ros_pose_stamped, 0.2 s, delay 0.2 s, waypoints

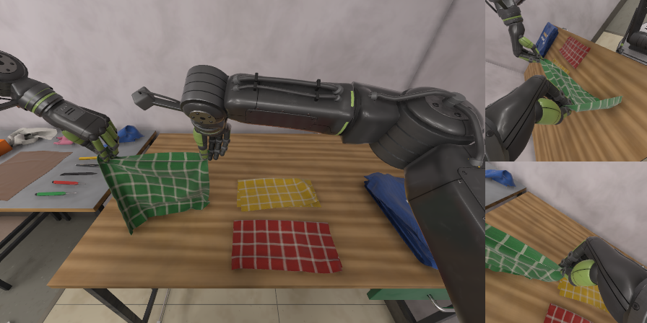R 513 98 1026, 6 15 -99, 100 -1 5, 0, tips 15 48 123, 23 53 126, 3 48 126, -12 47 122, -28 49 109. L 511 350 1025, 21 -4 -98, 18 98 0, 0, tips 12 -46 123, 22 -48 125, 5 -53 128, -13 -47 122, -28 -49 109. Base. Head 0 36. Camera 125 3 1296, 80 0 -60, 0 -100 0
right_pose: {position: {x: 0.5126, y: 0.0978, z: 1.0259}, orientation: {x: -0.705, y: -0.704, z: -0.072, w: 0.033}}
right_gripper: {position: 0.0000}
right_thumb: {thumb_x: 0.0147, thumb_y: 0.0475, thumb_z: 0.1225}
right_index: {index_x: 0.0227, index_y: 0.0527, index_z: 0.1264}
right_middle: {middle_x: 0.0028, middle_y: 0.0477, middle_z: 0.1259}
right_ring: {ring_x: -0.0123, ring_y: 0.0468, ring_z: 0.1215}
right_little: {little_x: -0.0275, little_y: 0.0490, little_z: 0.1090}
left_pose: {position: {x: 0.5106, y: 0.3496, z: 1.0246}, orientation: {x: 0.090, y: 0.990, z: -0.009, w: 0.108}}
left_gripper: {position: 0.0000}
left_thumb: {thumb_x: 0.0116, thumb_y: -0.0456, thumb_z: 0.1232}
left_index: {index_x: 0.0220, index_y: -0.0485, index_z: 0.1251}
left_middle: {middle_x: 0.0048, middle_y: -0.0529, middle_z: 0.1278}
left_ring: {ring_x: -0.0127, ring_y: -0.0468, ring_z: 0.1220}
left_little: {little_x: -0.0276, little_y: -0.0488, little_z: 0.1092}
base: {forward: 0.0000, left: 0.0000, turn_left: 0.000}
head: {pan: 0.000, tilt: 0.628}

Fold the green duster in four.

right_pose: {position: {x: 0.4964, y: 0.0970, z: 1.0125}, orientation: {x: -0.702, y: -0.705, z: -0.096, w: 0.034}}
right_thumb: {thumb_x: 0.0214, thumb_y: 0.0813, thumb_z: 0.1002}
right_index: {index_x: 0.0185, index_y: 0.0257, index_z: 0.1125}
right_middle: {middle_x: 0.0049, middle_y: 0.0354, middle_z: 0.1190}
right_ring: {ring_x: -0.0123, ring_y: 0.0467, ring_z: 0.1216}
right_little: {little_x: -0.0279, little_y: 0.0495, little_z: 0.1090}
left_pose: {position: {x: 0.4938, y: 0.3502, z: 1.0107}, orientation: {x: 0.090, y: 0.991, z: -0.010, w: 0.103}}
left_thumb: {thumb_x: 0.0204, thumb_y: -0.0828, thumb_z: 0.0996}
left_index: {index_x: 0.0180, index_y: -0.0266, index_z: 0.1128}
left_middle: {middle_x: 0.0050, middle_y: -0.0356, middle_z: 0.1182}
left_ring: {ring_x: -0.0127, ring_y: -0.0467, ring_z: 0.1220}
left_little: {little_x: -0.0279, little_y: -0.0484, little_z: 0.1091}
base: {forward: 0.0001, left: -0.0003, turn_left: 0.000}
head: {pan: 0.000, tilt: 0.630}
